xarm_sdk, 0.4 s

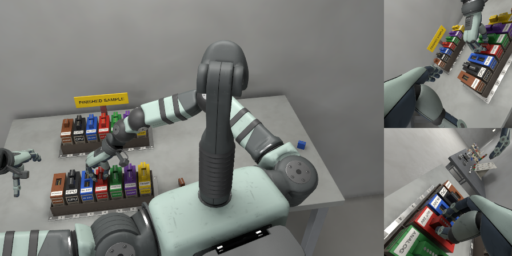R 487 189 961, -2 2 -100, 32 95 1, 10, tips 12 26 104, 20 48 106, 5 49 105, -9 36 47. L 453 379 1074, 0 0 -100, -87 50 -1, 81, tips 13 27 93, 18 -105 93, 4 -106 95, -11 -106 91. Base. Camera -406 248 1873, 70 -30 -64, -40 -92 0
right.set_servo_cartesian([487.3, 188.6, 960.7, 179.3, -1.5, 161.3])
right.set_gripper_position(109)
right.move_thumb(12.1, 25.8, 104.3)
right.move_index(19.8, 48.0, 105.8)
right.move_middle(4.6, 49.5, 105.0)
right.move_ring(-8.6, 36.0, 47.1)
left.set_servo_cartesian([453.3, 379.4, 1073.9, -179.6, -0.1, -119.9])
left.set_gripper_position(850)
left.move_thumb(13.2, 27.3, 92.7)
left.move_index(17.7, -105.5, 93.1)
left.move_middle(3.7, -106.0, 94.9)
left.move_ring(-10.9, -106.3, 91.3)
base.move(0.0, 0.0, 0.0)

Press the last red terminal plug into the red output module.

right.set_servo_cartesian([486.4, 188.0, 942.3, 179.2, -1.2, 161.0])
right.set_gripper_position(0)
right.move_thumb(21.0, 71.4, 72.2)
right.move_index(14.0, 21.4, 91.7)
right.move_middle(3.9, 27.2, 90.8)
right.move_ring(-8.6, 35.6, 47.0)
left.set_servo_cartesian([453.3, 379.3, 1074.1, -179.7, -0.1, -119.9])
left.move_thumb(13.0, 27.3, 92.1)
left.move_index(17.7, -106.0, 93.1)
left.move_middle(3.7, -106.1, 94.8)
left.move_ring(-10.8, -106.4, 91.2)
base.move(0.0, -0.1, 0.0)
